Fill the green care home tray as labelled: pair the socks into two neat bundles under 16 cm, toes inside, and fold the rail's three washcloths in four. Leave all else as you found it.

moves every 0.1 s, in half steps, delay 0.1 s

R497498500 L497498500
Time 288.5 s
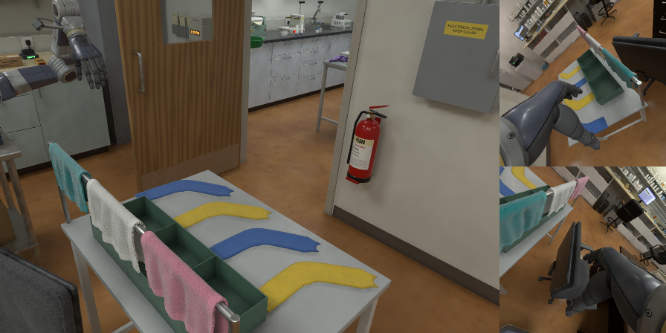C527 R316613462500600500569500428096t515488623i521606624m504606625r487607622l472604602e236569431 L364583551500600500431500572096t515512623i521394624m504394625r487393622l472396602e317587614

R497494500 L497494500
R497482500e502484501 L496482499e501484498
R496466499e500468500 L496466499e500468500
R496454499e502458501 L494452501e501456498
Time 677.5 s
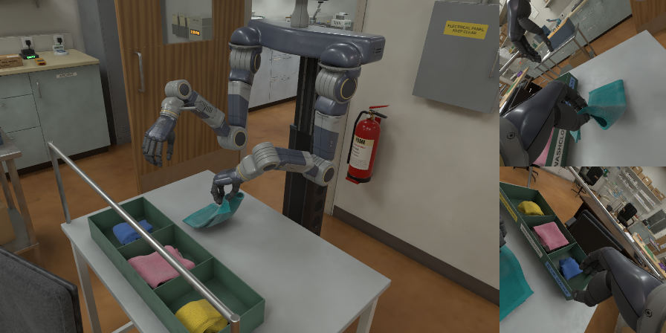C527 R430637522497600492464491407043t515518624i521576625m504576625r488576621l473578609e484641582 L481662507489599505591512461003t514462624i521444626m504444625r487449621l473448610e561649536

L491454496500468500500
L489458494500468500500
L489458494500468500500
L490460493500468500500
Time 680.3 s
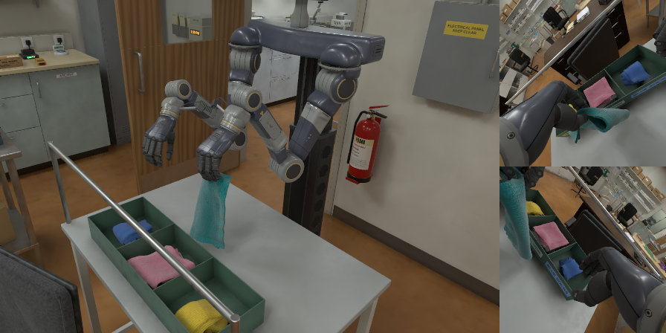C527 R430637522497600492464491407043t515518624i521576625m504576625r488576621l473578609e484641582 L472627482499600499572502569002t511461624i521445625m504443625r487449621l473448610e531639523

hold
hold
hold
hold
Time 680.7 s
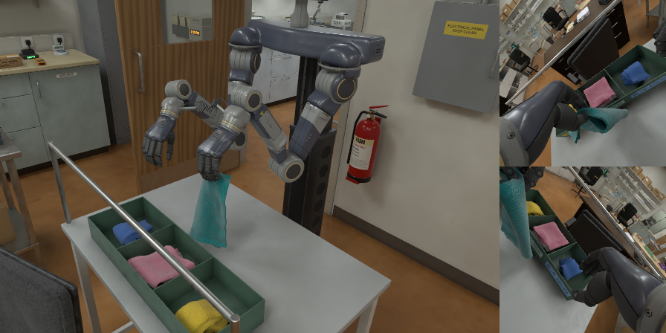C527 R430637522497600492464491407043t515518624i521576625m504576625r488576621l473578609e484641582 L472627482499600499572502569002t511461624i521445625m504443625r487449621l473448610e531639523

hold
hold
hold
hold
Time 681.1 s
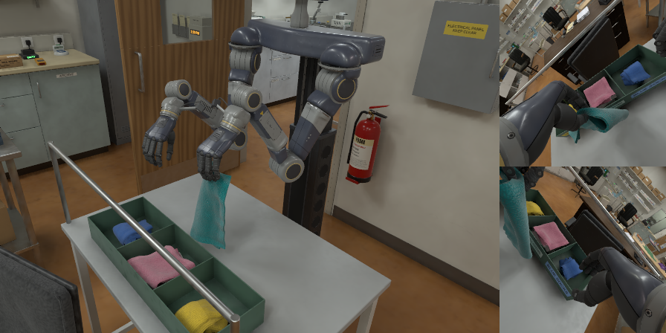C527 R430637522497600492464491407043t515518624i521576625m504576625r488576621l473578609e484641582 L472627482499600499572502569002t511461624i521445625m504443625r487449621l473448610e531639523

hold
hold
hold
hold
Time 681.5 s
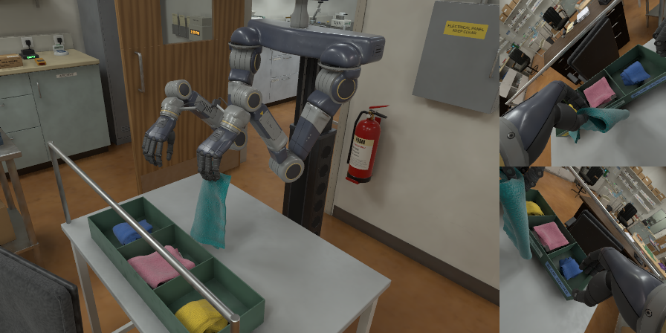C527 R430637522497600492464491407043t515518624i521576625m504576625r488576621l473578609e484641582 L472627482499600499572502569002t511461624i521445625m504443625r487449621l473448610e531639523

hold
hold
hold
hold
hold
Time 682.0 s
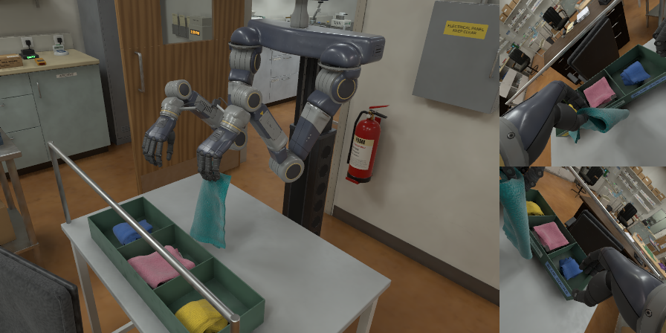C527 R430637522497600492464491407043t515518624i521576625m504576625r488576621l473578609e484641582 L472627482499600499572502569002t511461624i521445625m504443625r487449621l473448610e531639523

hold
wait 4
L500498500
L497498498
L495498494
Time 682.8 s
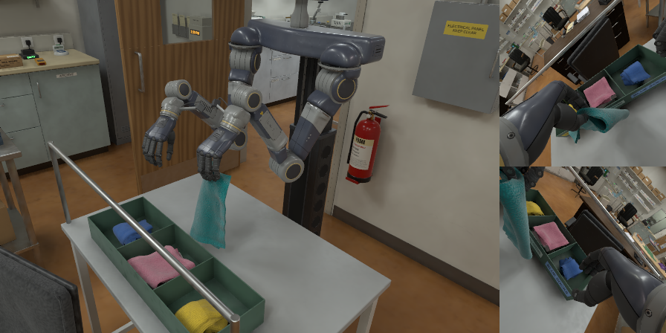C527 R430637522497600492464491407043t515518624i521576625m504576625r488576621l473578609e484641582 L472627482499600499572502569002t511461624i521445625m504443625r487449621l473448610e531639523

L492500491499500502500
L485500486
L482500481499500502500
L478500479498500503500
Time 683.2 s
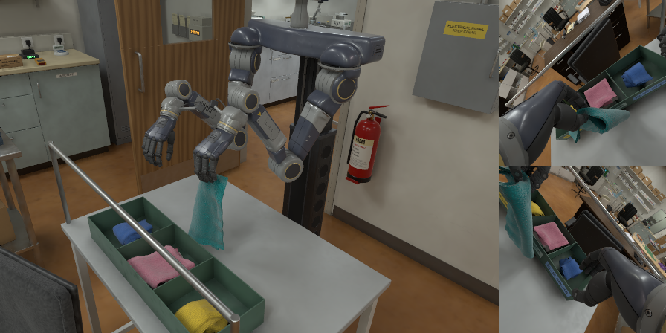C527 R430637522497600492464491407043t515518624i521576625m504576625r488576621l473578609e484641582 L470628480498600499572502569002t511461624i521445625m504443625r487449621l473448610e530638522

L475502476496500502500
L474504475496500502500
L474504475496500505500
L474504475496500505500
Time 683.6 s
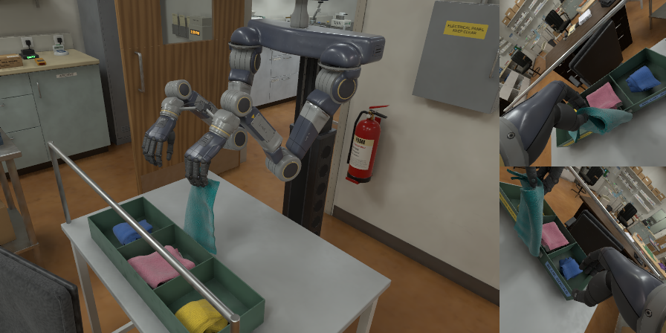C527 R430637522497600492464491407043t515518624i521576625m504576625r488576621l473578609e484641582 L463628473496600496572505569002t511461624i521444625m504443625r487449621l473448610e528636520

L474506475496498505500
L474510475495498506500
L474512475492500507500
L475514476492500507500
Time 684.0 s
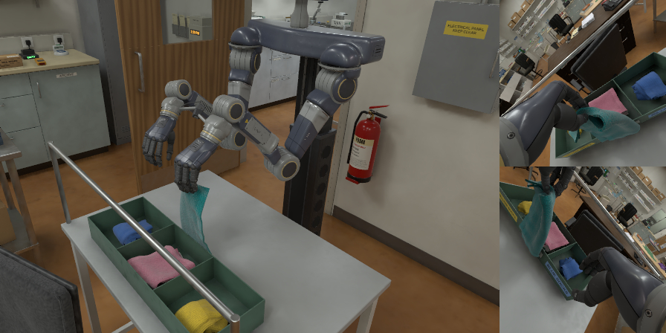C527 R430637522497600492464491407043t515518624i521576625m504576625r488576621l473578609e484641582 L458630468493600494572509569002t511461624i521444625m504443625r487449621l473448610e527635519

L475518476491500508500
L475520476493500510500
L477520478494500508500
L478520476492500507500
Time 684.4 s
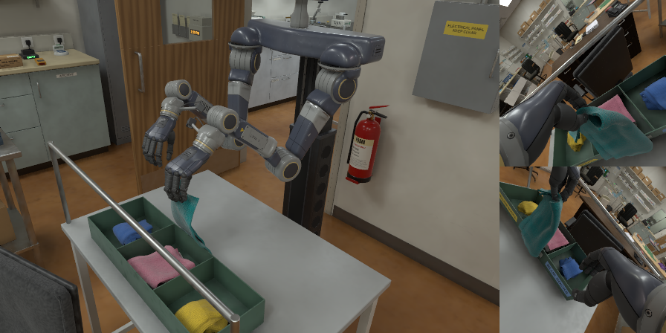C527 R430637522497600492464491407043t515518624i521576625m504576625r488576621l473578609e484641582 L451634462488599488571517568002t511461624i521444625m504443626r487449622l473448610e528636519

L477520478491500508500
L477520478490500510500
L478520479490500510500
L478522479492500511500
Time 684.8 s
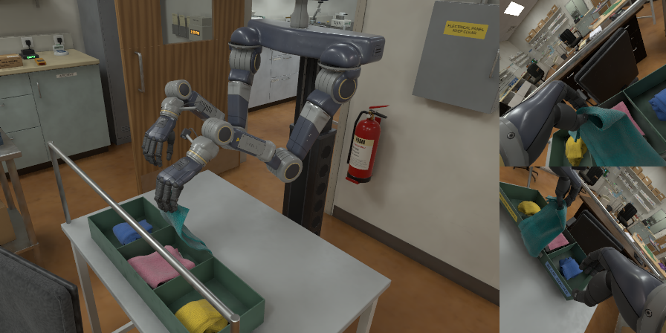C527 R430637522497600492464491407043t515518624i521576625m504576625r488576621l473578609e484641582 L445639456481597482570526567002t511460623i521444626m504443626r487449622l473448610e530637519

L477522478492500511500
L477520478490500510500
L477518478489498512500
L477518478490498510500t506480492i499513495
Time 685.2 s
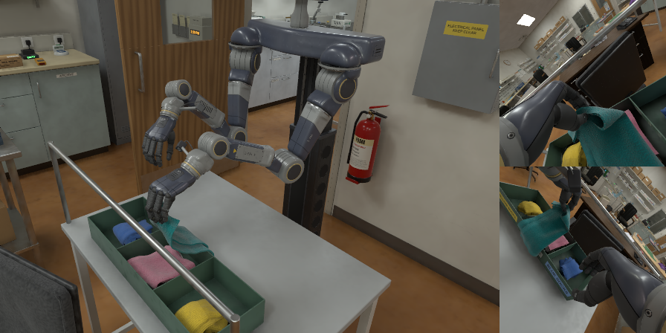C527 R430637522497600492464491407043t515518624i521576625m504576625r488576621l473578609e484641582 L440644451475594476568534565002t511460623i521444626m504442626r487449622l473448610e530637519

L477516478490500510500
L477512478490500510500
L477512478493500510500
L478510479493500510500
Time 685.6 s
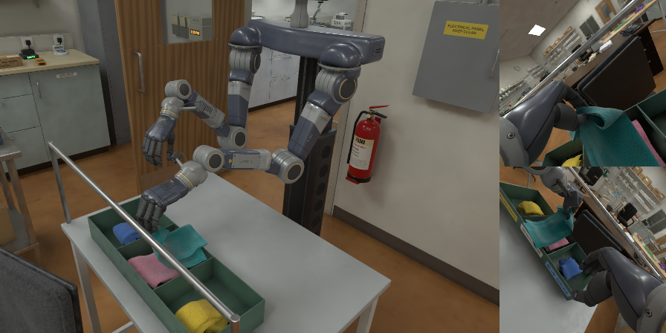C527 R430637522497600492464491407043t515518624i521576625m504576625r488576621l473578609e484641582 L434648445468590469565544562002t511460623i520444626m504442626r487449622l473448610e530636518

L482508484492500507500
L486506489494500505500
L490502493496500505500
L496500495498500503500
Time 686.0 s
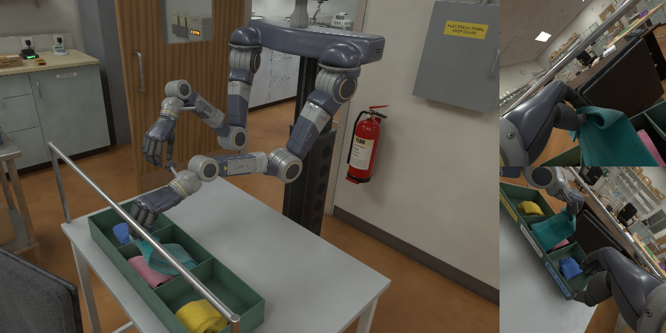C527 R430637522497600492464491407043t515518624i521576625m504576625r488576621l473578609e484641582 L429650441464587465563550560002t511460623i520444626m504442626r487449622l473448610e528635517

L498498496498500503500
hold
hold
hold
